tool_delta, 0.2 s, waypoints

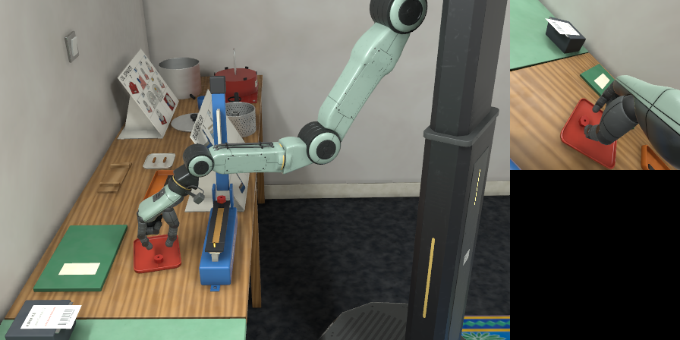R -296 875 1270, -3 100 1, -98 -3 -20, 19, tips 19 30 148, 20 82 150, 8 52 89, -13 49 80. Base. Camera 941, -2 46 89, 100 4 0

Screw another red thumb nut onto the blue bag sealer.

R502503513498502497500t500500500i500500500m500500500r500500500
